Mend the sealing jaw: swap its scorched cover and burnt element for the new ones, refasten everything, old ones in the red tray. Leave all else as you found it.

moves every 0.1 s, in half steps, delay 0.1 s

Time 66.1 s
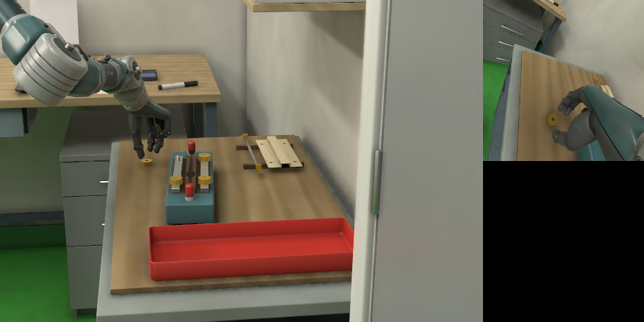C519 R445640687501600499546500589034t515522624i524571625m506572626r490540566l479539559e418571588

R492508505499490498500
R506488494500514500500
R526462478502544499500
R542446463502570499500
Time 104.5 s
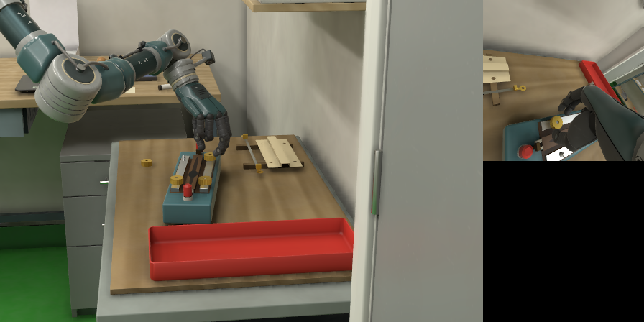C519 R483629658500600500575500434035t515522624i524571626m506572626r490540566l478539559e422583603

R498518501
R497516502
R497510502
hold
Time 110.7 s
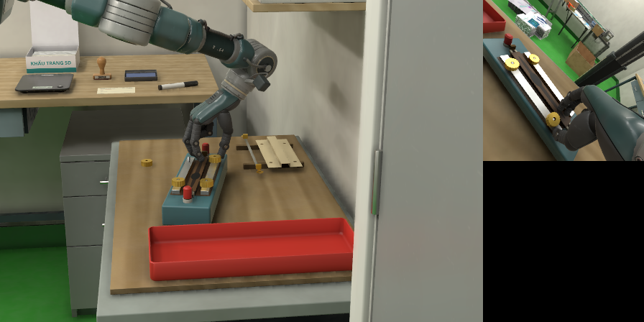C519 R483633658500600500404500471035t515522624i525571625m506571625r490540562l479539558e447553623

Rt500501500i499500500r500500502
Rt500503500i500499500r500500502
Rr500500502
hold
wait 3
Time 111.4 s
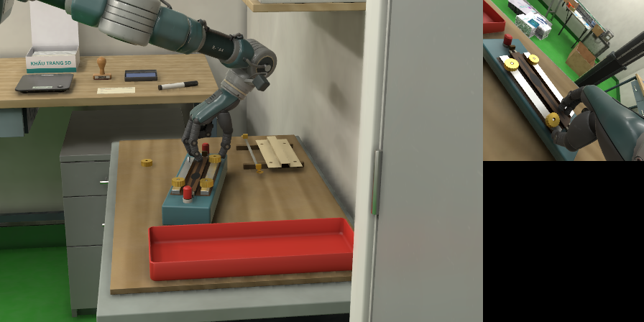C519 R483633658500600500404500471037t515521624i524572625m506572625r490540566l478539560e447553623

R496500501
hold
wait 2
R497486502
R498472501
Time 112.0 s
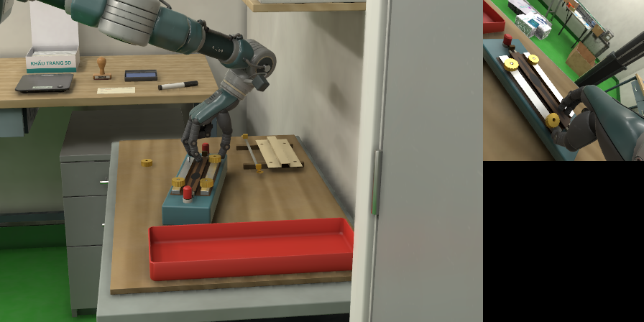C519 R482633658500600500404500471036t515521624i524572625m506572625r490540566l478539560e447554623

R502466492t500506499i500498500m500498500
R505472485t501512498i499495499m500495499r500500498l500500497
R503492486t500503500i500499500m500499500r500500501l501500500
R502510492t500496501r500500501
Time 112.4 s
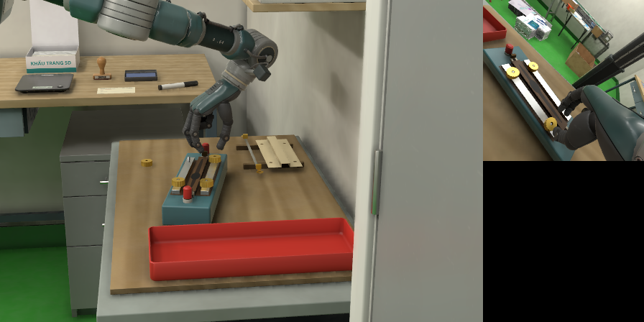C519 R483627655500600500404500471026t516529623i523569625m506569625r490540565l478539558e447551620

R499512498t499493501
R498504501
R497500502497500499500i500501500
hold
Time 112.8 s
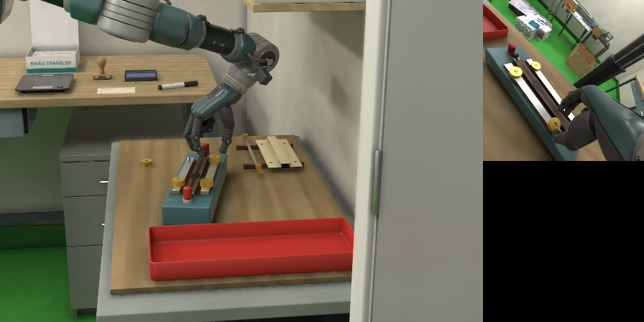C519 R484629655500600500404500471034t515522624i524571625m506571625r490540566l479539560e447552621

hold
R504504499
R506512498
R504518499
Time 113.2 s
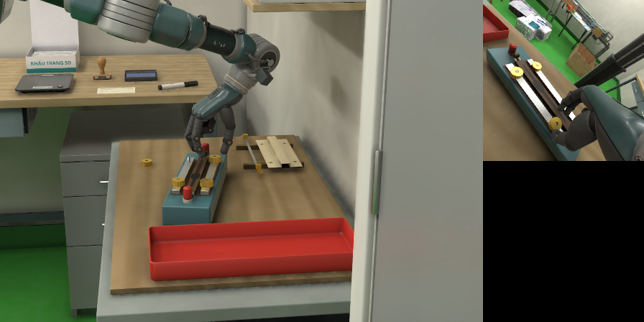C519 R484630654500600499404499471034t515522624i524571625m506571625r490540566l479539560e447552622

R499518503
R497510502
hold
hold
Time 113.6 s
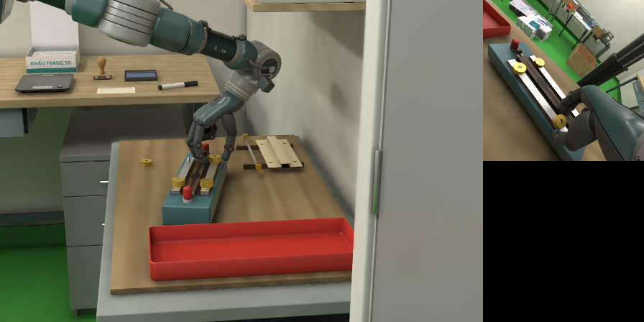C519 R485633654500600499404499471034t515522624i524571625m506571625r490540566l479539560e447554624

R498498501t500503500i500498500m500498500
Rt500505500i500496500m500496500
Rt500505500i500496500m500496500
Rt500504500i500496500m500496500
Rt500499500i500496500m500496500
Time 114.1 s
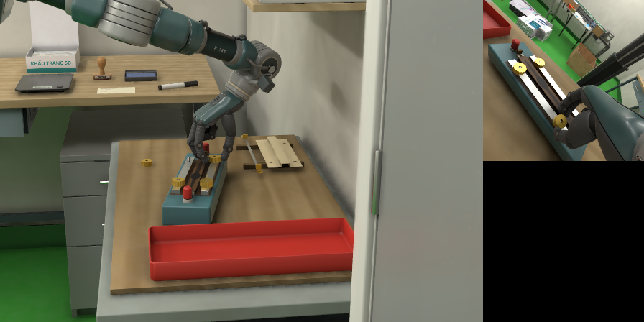C519 R485633654500600499404499471026t515526624i524568625m506567625r490540566l479539560e447554624

Rt500499500i500496500m500496500
Ri500496500m500496500
Ri500496500m500496500
Ri500495500m500496500
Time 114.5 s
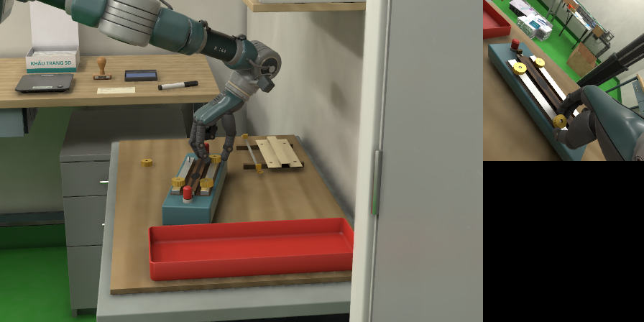C519 R485633654500600499404499471022t515525624i524563625m506562625r490540566l479539560e447554624

Ri500499500m500495500
Rt501508499i499497499m500498499r500500499
Rt501516496i499494498m500495497r500500497l500500498
Rt501518495i499492497m500493496
Rt501513496i499494498m500494497r500500497l500500497
Rt501514496i498492497m500493497r500500497
